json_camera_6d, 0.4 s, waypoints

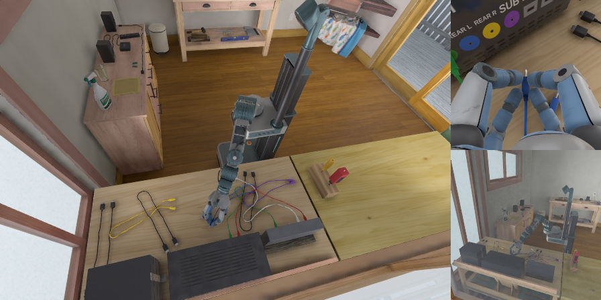R -64 344 996, -32 92 21, -48 -35 80, 19, tips 0 -19 156, 16 0 155, 0 19 155, -19 0 155. Base. Camera 1083, 7 -57 -82
{"arm": {"position": [-0.064, 0.344, 0.996], "rotation": [-0.817, -0.155, -0.555, -0.480, -0.349, 0.805], "gripper": 0.019, "thumb": [0.000, -0.019, 0.156], "index": [0.016, 0.000, 0.155], "middle": [0.000, 0.019, 0.155], "ring": [-0.019, 0.000, 0.155]}, "base": [0.000, 0.000, 0.000]}

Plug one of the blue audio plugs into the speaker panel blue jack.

{"arm": {"position": [0.069, 0.290, 0.938], "rotation": [-0.751, -0.040, -0.659, -0.633, -0.237, 0.737], "gripper": 0.017, "thumb": [0.000, -0.019, 0.156], "index": [0.016, 0.000, 0.155], "middle": [0.000, 0.016, 0.154], "ring": [-0.017, 0.000, 0.154]}, "base": [0.000, 0.000, 0.000]}
